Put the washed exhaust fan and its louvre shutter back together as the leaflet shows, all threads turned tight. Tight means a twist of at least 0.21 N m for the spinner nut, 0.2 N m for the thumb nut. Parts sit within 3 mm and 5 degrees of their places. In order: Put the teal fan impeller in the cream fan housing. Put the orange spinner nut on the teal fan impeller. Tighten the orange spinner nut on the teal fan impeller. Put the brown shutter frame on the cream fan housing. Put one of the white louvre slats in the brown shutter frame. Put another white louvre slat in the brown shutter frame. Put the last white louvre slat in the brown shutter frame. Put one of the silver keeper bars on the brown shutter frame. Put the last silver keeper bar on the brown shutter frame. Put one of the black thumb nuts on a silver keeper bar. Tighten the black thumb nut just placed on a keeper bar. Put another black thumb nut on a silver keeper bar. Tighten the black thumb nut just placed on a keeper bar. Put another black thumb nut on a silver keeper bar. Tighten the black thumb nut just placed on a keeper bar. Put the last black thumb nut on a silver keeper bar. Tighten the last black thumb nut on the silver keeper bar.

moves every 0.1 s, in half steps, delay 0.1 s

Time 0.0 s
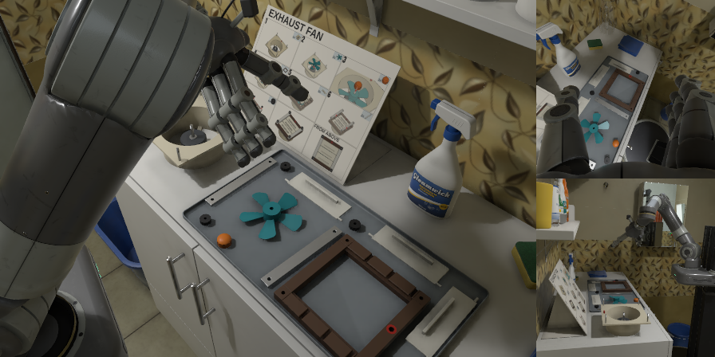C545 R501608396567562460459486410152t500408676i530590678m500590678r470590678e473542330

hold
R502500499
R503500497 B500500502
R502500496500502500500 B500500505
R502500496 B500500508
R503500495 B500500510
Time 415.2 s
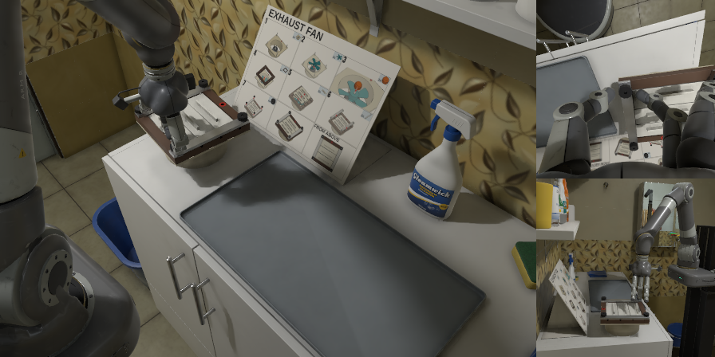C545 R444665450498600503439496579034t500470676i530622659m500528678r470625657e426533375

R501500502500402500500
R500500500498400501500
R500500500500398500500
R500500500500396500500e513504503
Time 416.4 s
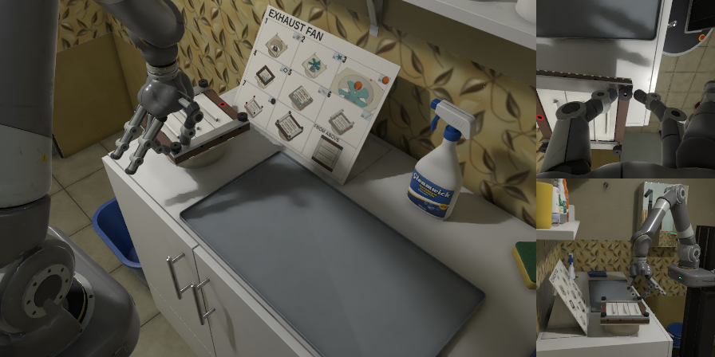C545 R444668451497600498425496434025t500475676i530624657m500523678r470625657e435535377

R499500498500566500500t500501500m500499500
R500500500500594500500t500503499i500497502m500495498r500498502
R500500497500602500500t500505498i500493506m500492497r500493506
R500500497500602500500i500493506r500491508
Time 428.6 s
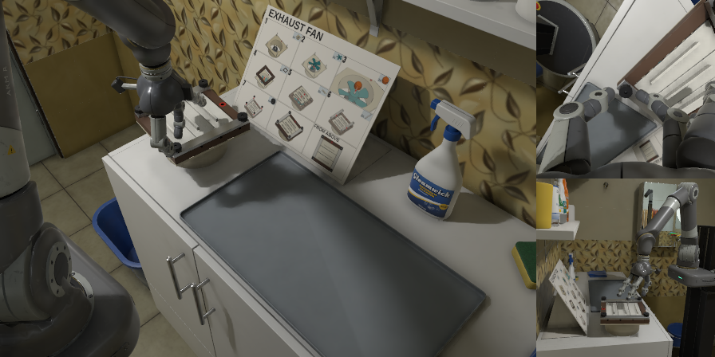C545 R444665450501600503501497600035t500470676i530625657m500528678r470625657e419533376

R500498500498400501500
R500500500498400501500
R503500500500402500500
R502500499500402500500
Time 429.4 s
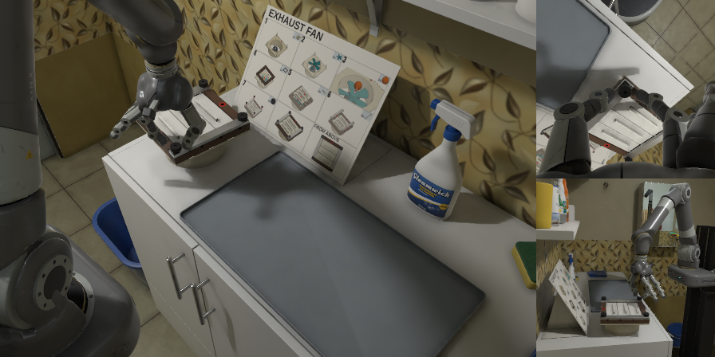C545 R444665451497600500400497503035t500470676i530625657m500528678r470625657e429534376

R500500500498396501500
R500504500500412500500
R498508501500440500500
R500510500500466500500t500506499m500495500
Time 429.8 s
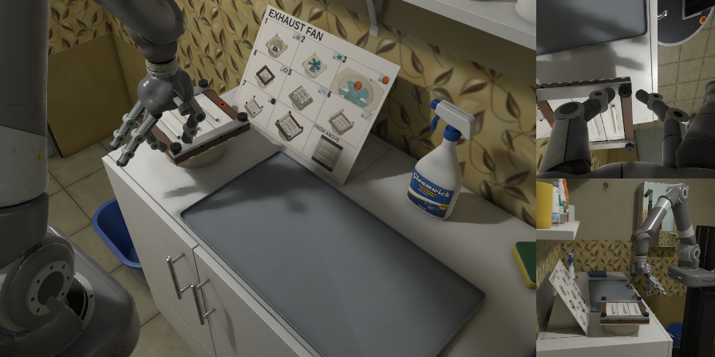C545 R444666451497600498419496442035t500470676i530625657m500528678r470625657e433535377

R500510500500480500500
R500506500500488500500t500506500m500495500
Rt500505500m500495500
R502500499500524500500t500501500m500495500
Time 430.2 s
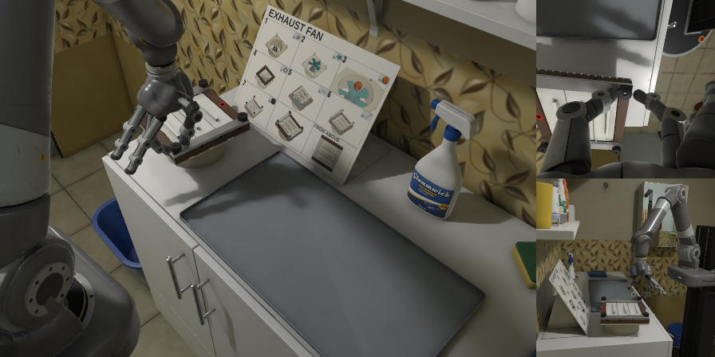C545 R444667451498600497425497434024t500475676i530625657m500522678r470625657e434535377

R502500499500564500500t500502499i500499501m500497499r500499501e483496501
R499500498500590500500t500504498i500496504m500493497r500494505
R499500498500598500500t500505498i500493506m500492497r500493506
R502500499500598500500t500507498i500493506m500492497r500493506
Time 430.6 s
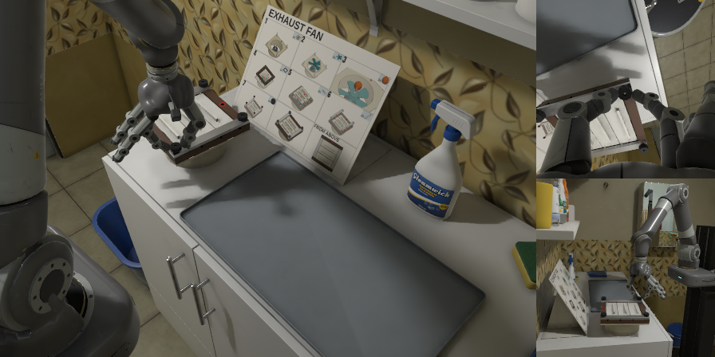C545 R444668451496600499401496488021t500476676i530622659m500520677r470620661e430534378

R502500499500598500500i500492506m500493498r500492506
R500500500500598500500i500492506r500492506
R499500498502596499500t500505499i500492506m500492498r500492506
R499500498502598499500i500492505r500492505
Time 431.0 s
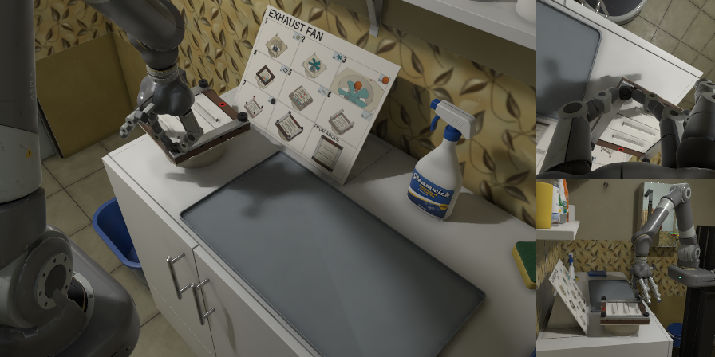C545 R444668451497600501414496551020t500477675i530614666m500521678r470613667e427534377

R499500498500598500500i500492505r500492505e471500503
R500500500498598501500i500492505
R499500498500598500500i500492505r500493504
R499500498500598500500i500492504
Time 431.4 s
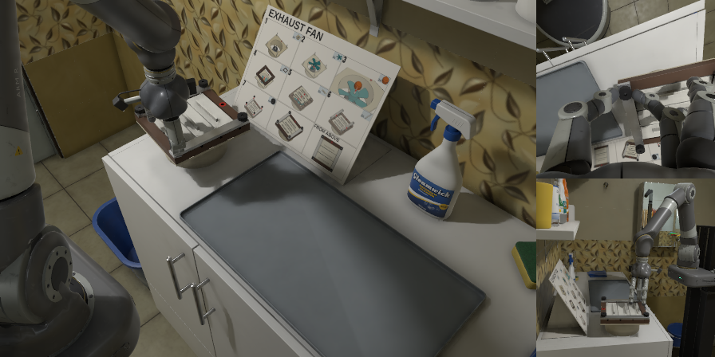C545 R444668451499600503473497596020t500477676i530604672m500521678r470605672e422534378

R499500498500598500500
R500500500499598498500
R499500498499596498500i500496501m500491497r500498501
R499500498500596500500
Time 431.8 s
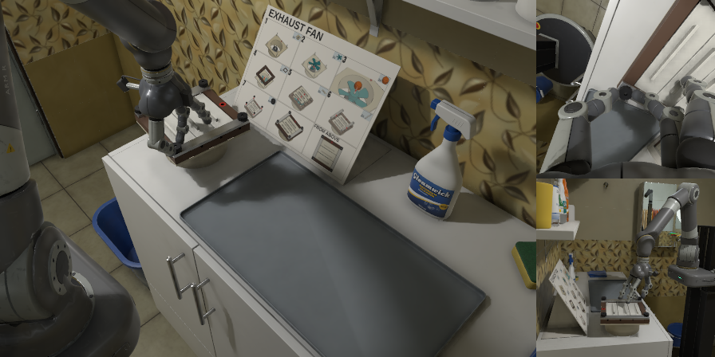C545 R444667451502600503554497584020t500477676i530597675m500521678r470600674e415534379

R499500498500598500500e465508510
R499500498500598500500
R499500498500598500500
R500500500500598500500
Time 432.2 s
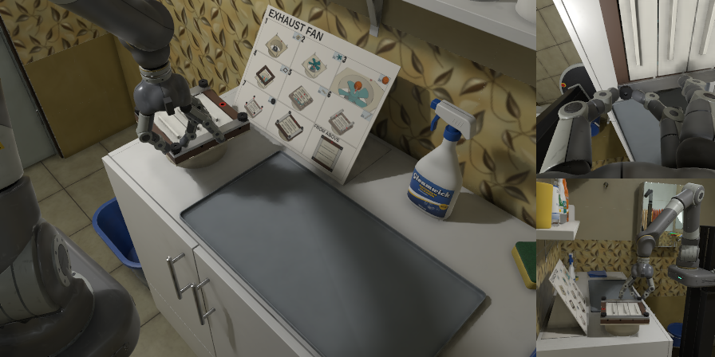C545 R444667451503600501594497533020t500477676i530594676m500521678r470599675e409536381

R500500500500598500500r500498500
R499500498499574498500
R499500498499534498500r500498501
Rr500498501
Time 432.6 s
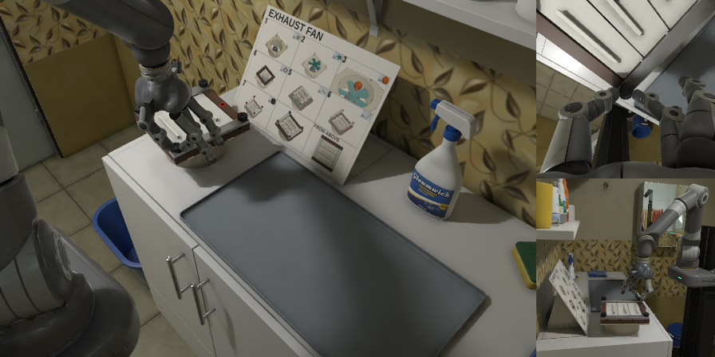C545 R444667451504600498596496472020t500477676i530594676m500521678r470597675e403538383

hold
hold
hold
hold
hold
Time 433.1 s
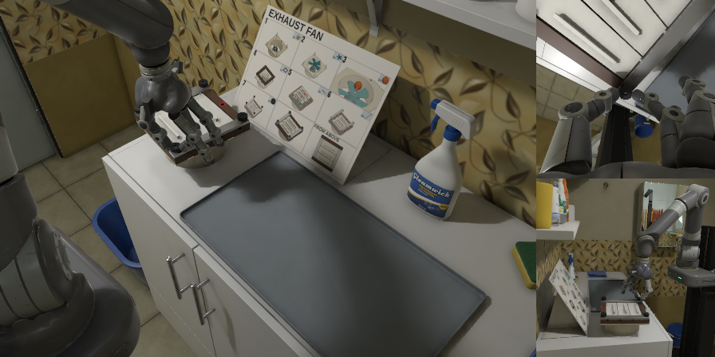C545 R444667451504600498596496471020t500477676i530594676m500521678r470595676e403538384

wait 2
Rt500503499m500493498
Rt500501499m500498499
Rt500499500m500501500
Rt500498500m500502500
Rt500497500m500503500
Rt500495500m500504500
Rt500496500i500504498r500504498
